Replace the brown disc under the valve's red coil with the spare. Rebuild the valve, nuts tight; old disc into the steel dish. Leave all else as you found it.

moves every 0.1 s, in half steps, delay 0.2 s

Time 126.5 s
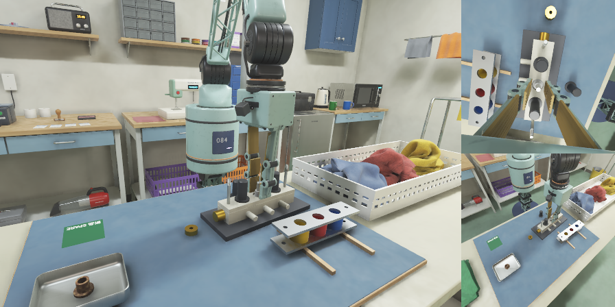C517 R523569397500600500443500582034e508387462

R500464500
R500438500
R498424501500500500506
R494428508
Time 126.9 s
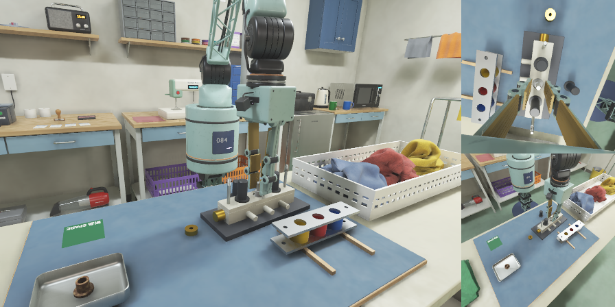C517 R523565397500600500443500582034e508385465

R489448520
R477472544
R464488565
R454498579
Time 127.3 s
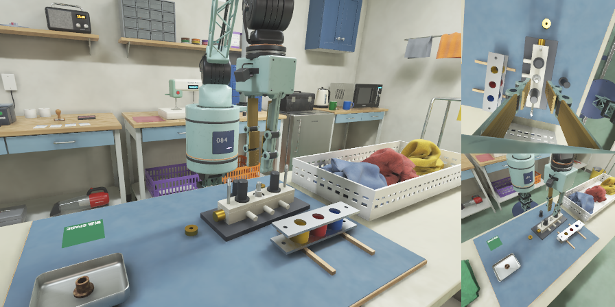C517 R521550399501600499443501582040e505375474

R454504582
R464514565
R476530542
R489554520
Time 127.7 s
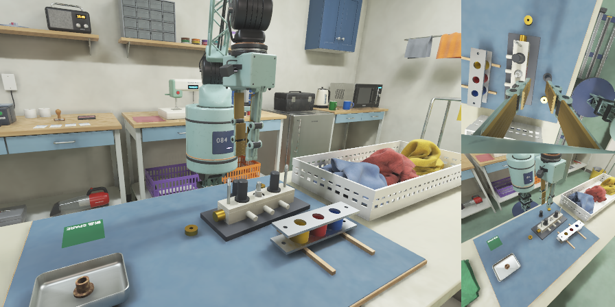C517 R511549417501600499443502582040e499367483

R497568508
R500560500
R500540500
R500516500
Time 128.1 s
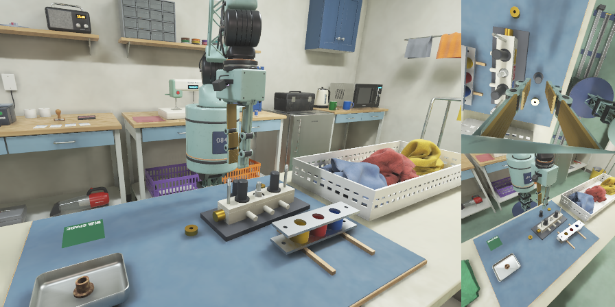C517 R509559420501600500443501582040e499371477

hold
hold
R500500500
hold
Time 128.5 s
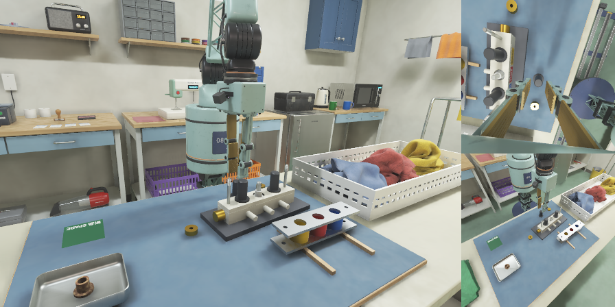C517 R509564420500600500443500582040e500375473

hold
R500502500
hold
hold
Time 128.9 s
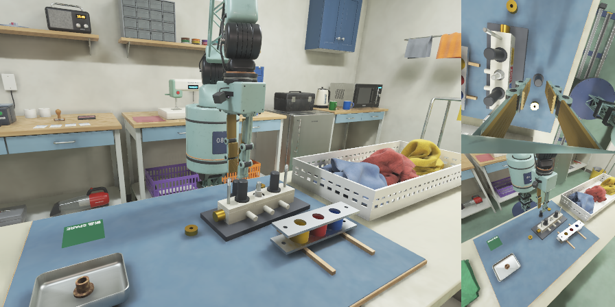C517 R509565420500600500443500582040e500375473

hold
R500512500
R500526500
R500536500
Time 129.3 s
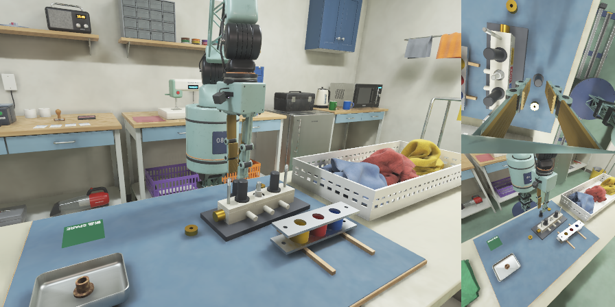C517 R509565420500600500443500582040e500375473

R500536500
R500532500
R500524500
R498510501
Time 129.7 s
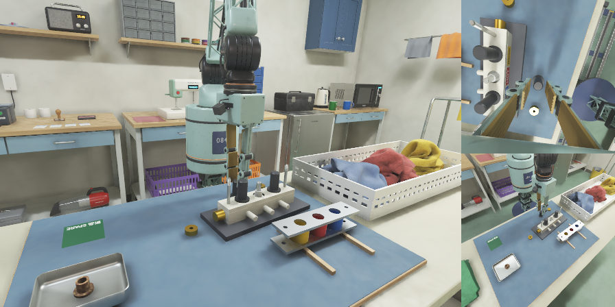C517 R509574420500600501443500582040e501381467

R500504500
hold
R500500500500500500480
hold
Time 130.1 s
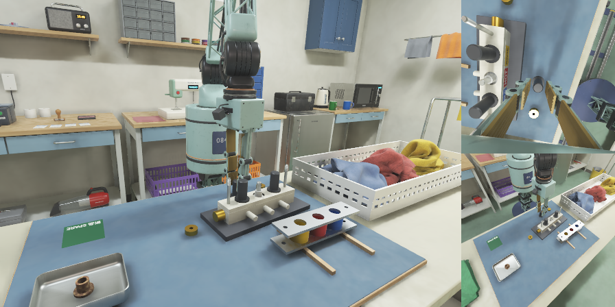C517 R509575420500600500443500582040e501382466

hold
hold
hold
hold
hold
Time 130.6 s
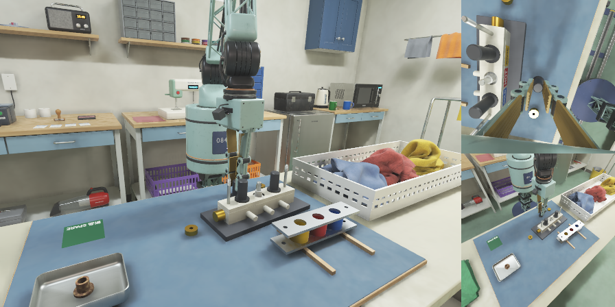C517 R509575420500600500443500582024e501382466

hold
hold
hold
R500498500
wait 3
R500484500
R500466500
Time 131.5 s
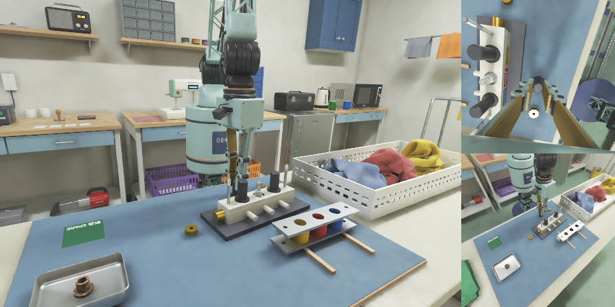C517 R509575420500600500443500582024e501382466

R502440499
R505420490
R513404478
R521404463
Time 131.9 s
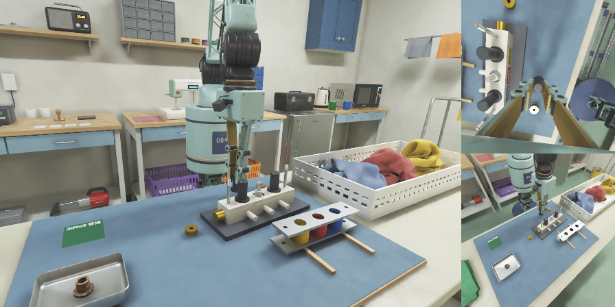C517 R509565420501600500443501582024e500374474

R531418447
R536436435
R540464426
R541490428
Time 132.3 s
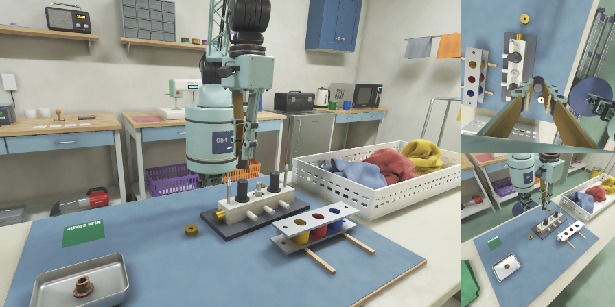C517 R514546411500600500443500582024e502368482

R533516443
R521534463
R510540484
R503536495
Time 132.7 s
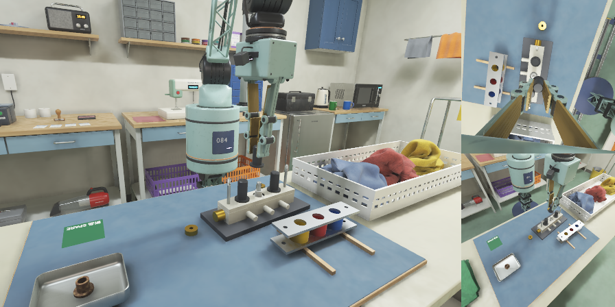C517 R521544399499600502443498582024e505373476

R500520500
hold
R498502501
hold
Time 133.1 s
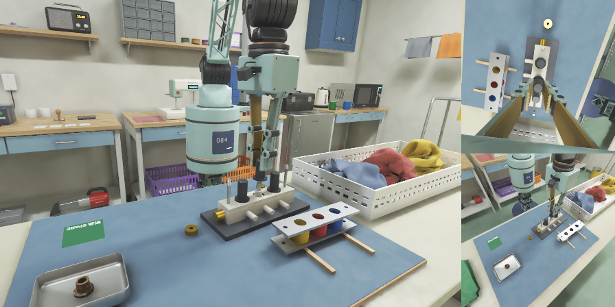C517 R523551396500600500443500582024e506377472

hold
hold
R500502500
R500506500
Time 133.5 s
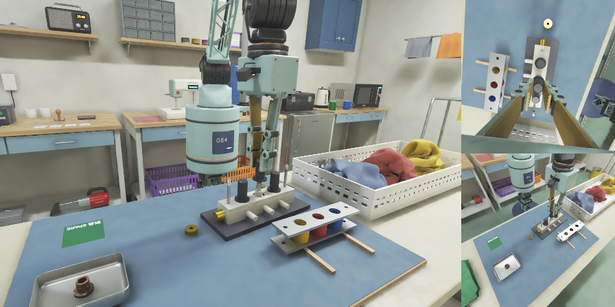C517 R523551397500600500443500582024e506377472

R501508502
R501510502
R498512501
R499512498
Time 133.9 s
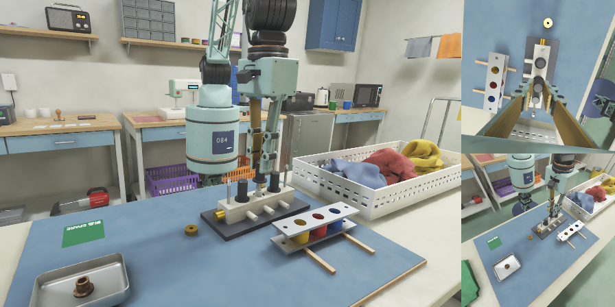C517 R523552397500600500443500582024e506378471

R500512500
R500510500
R500510500
R500510500
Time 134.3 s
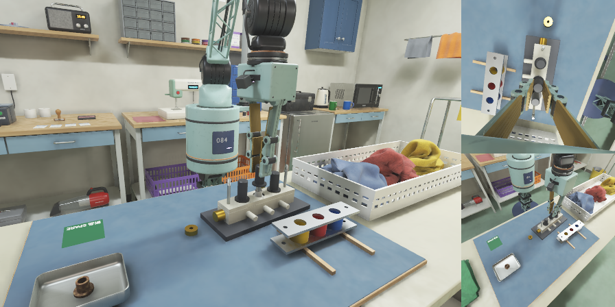C517 R523555397500600501443500582024e507379470

R500512500
R500512500
R500510500
R500510500
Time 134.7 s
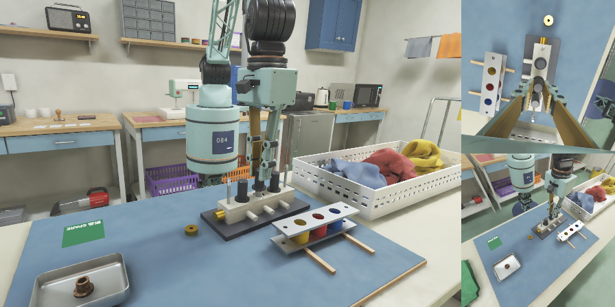C517 R523558397500600501443500582024e507381468

R500512500
R500512500
R500512500
R500510500
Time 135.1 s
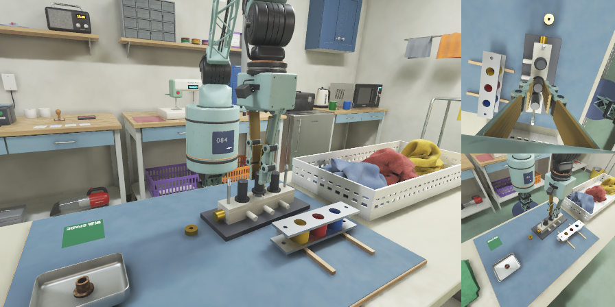C517 R523560397500600500443500582024e507382467

R500506500
hold
R500500500
hold
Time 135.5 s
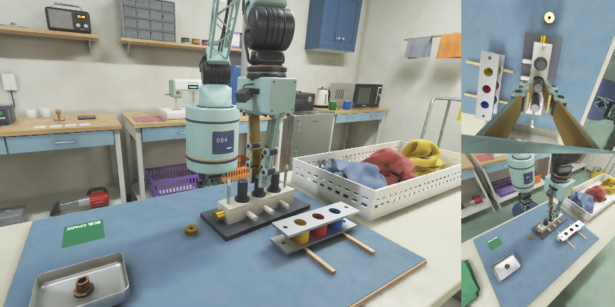C517 R523561397500600500443500582024e507383466

R500500500500500500514
hold
hold
hold
R500498500
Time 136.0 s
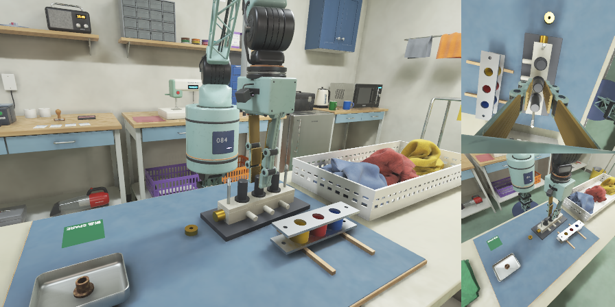C517 R523561397500600500443500582035e507383466

R500486500
R500468500
R502450499
R508442493500500500532
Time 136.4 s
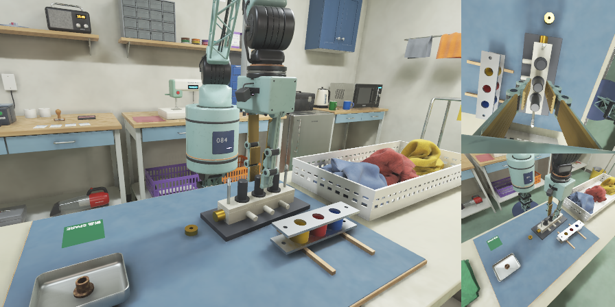C517 R523560397500600500443500582038e507382467

R523456480500502500500
R541478468501504502500
R564498448501506502500
R580508434500506500500
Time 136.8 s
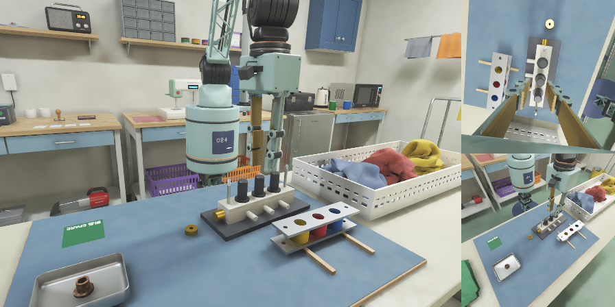C517 R525549395501600499444501583047e507377472

R586524429500506500500
R582540432500508500500
R571548442497508497500
R556550455
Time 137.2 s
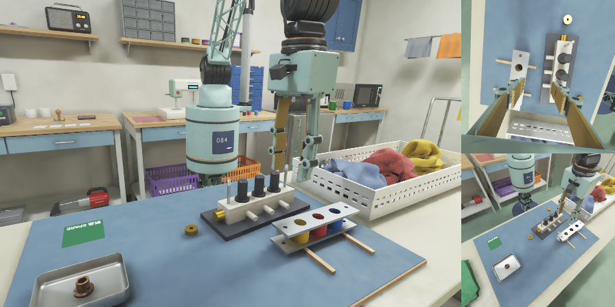C517 R540550382499600501448499585070e517387465

R535546473495502497500
R516540488
R505522496
R500508500
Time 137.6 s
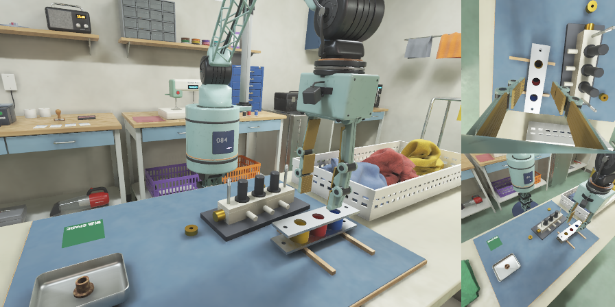C517 R553562372499600502451498587070e525401456

hold
hold
R500514500
R500528500
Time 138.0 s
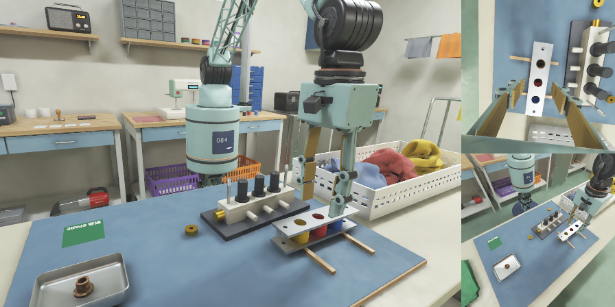C517 R553563372500600500451500587070e525401456

R500546500
R500556500
R500552500
R500542500
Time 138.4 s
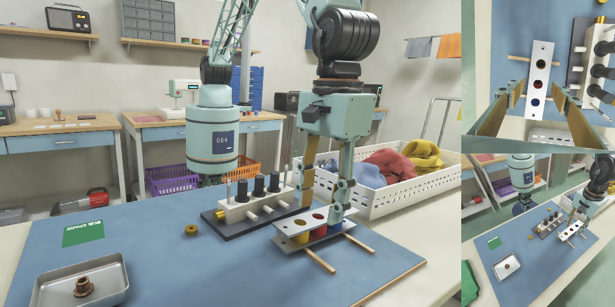C517 R553571372500600500451500587070e526406452

R500528500
R500522500
R500514500
R500504500
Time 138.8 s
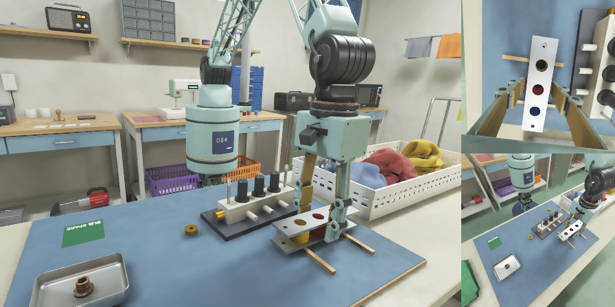C517 R553579372500600500451500587070e527410450

hold
R500498500500500500471
hold
hold
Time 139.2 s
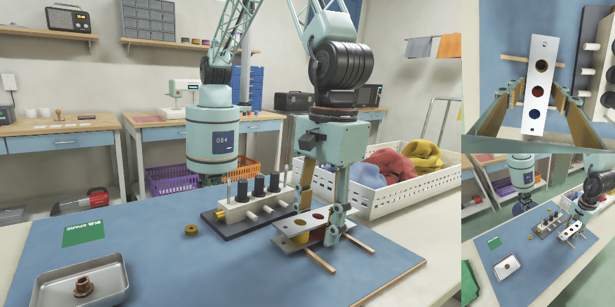C517 R553580372500600500451500587070e527411450

hold
hold
hold
hold
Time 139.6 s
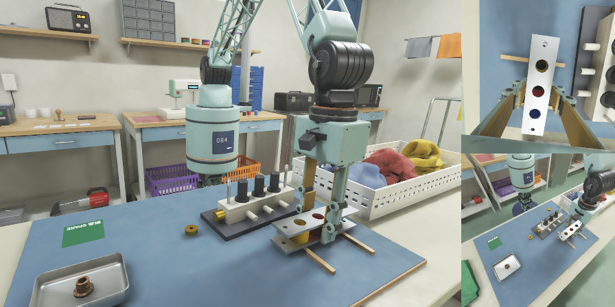C517 R553580372500600500451500587051e527411450

hold
R500484500
R500466500
R495444504
R491430508
R482420516500498500500
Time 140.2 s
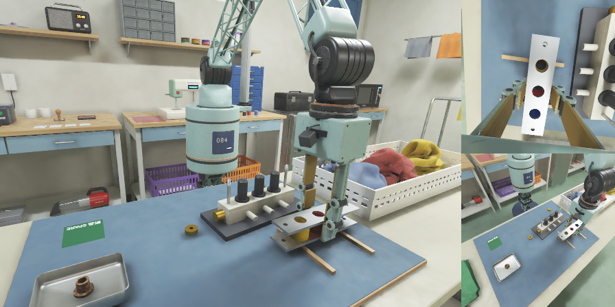C517 R553577372500600500451500587051e527409451

R471416525501496502500
R464420528503496500500
R458426534503494500500
R449442541
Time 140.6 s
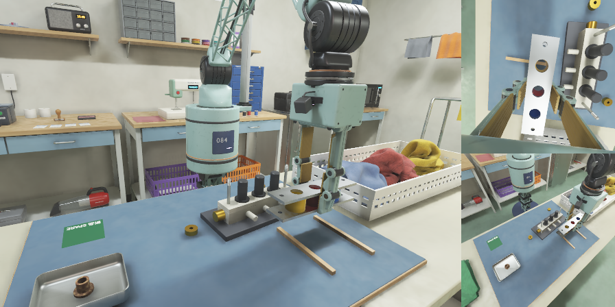C517 R549562375500600499450501587051e523397458

R441458548503496500500
R435476553504494502500
R429486556503494503500
R436492552
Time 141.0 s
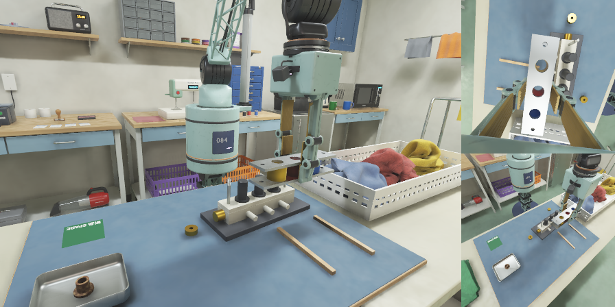C517 R539549384501600499447502585051e515384467

R446494544504498502500
R465504527504498502500
R485514513
R495512504
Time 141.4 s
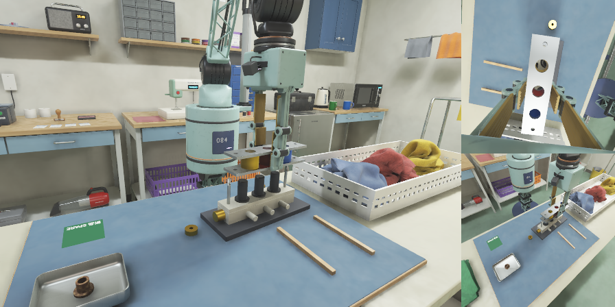C517 R525548395501600499444502583051e507376473

hold
hold
hold
hold
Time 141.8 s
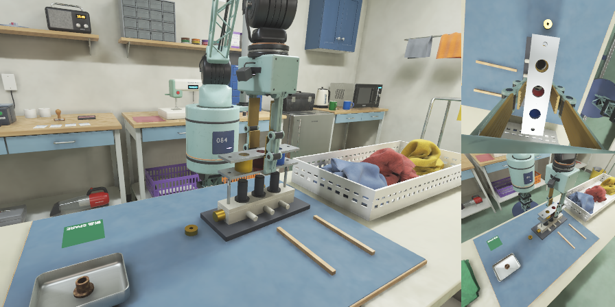C517 R523551396500600500444500583051e506377472

hold
R501500502
R500504503
R498506501
R500506500
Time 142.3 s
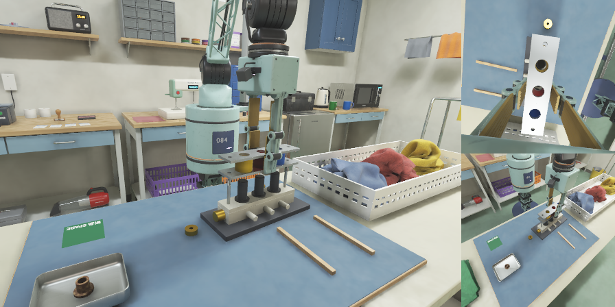C517 R523551397500600500444500583051e506377472

R500508500
R500508500
R500508500
R500506500
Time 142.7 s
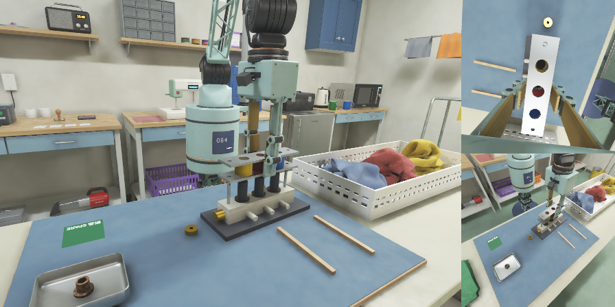C517 R523554397500600500444500583051e507379470

R500508500
R500506500
R500506500
R500506500
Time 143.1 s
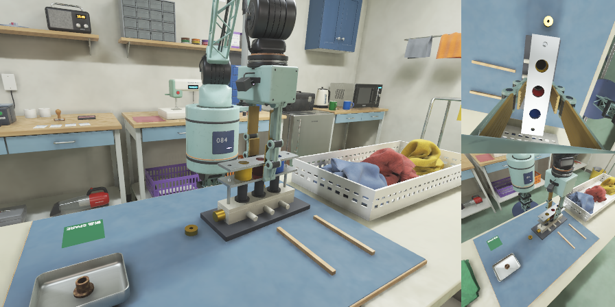C517 R523556397500600500444500583051e507380469

R500508500
R500508500
R500508500
R500508500
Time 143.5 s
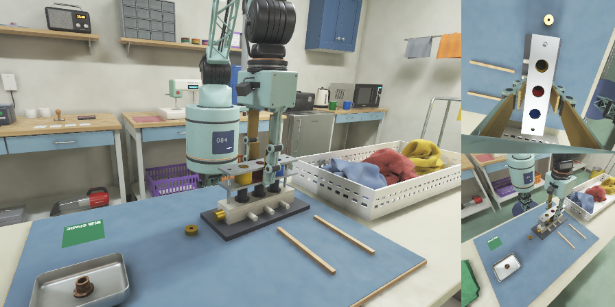C517 R523559397500600500444500583051e507381468

R500508500
R500506503
R500506503
R500506500
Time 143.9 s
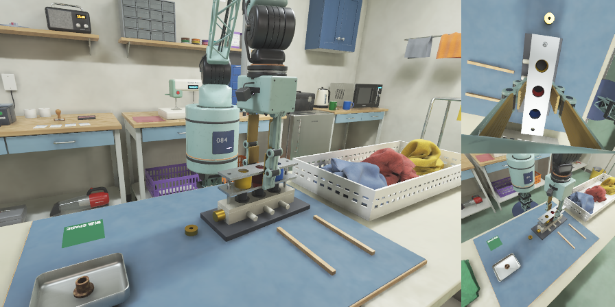C517 R523561397500600500444500583051e508383466

R500506500
R500506500
R500508500
R500508500
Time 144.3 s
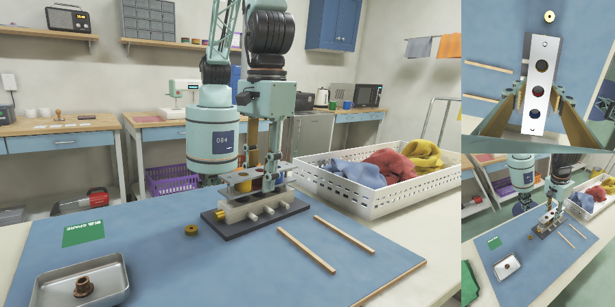C517 R523563397500600500443500582051e508384465

R500508500
R500506500
R500508500
R498508501
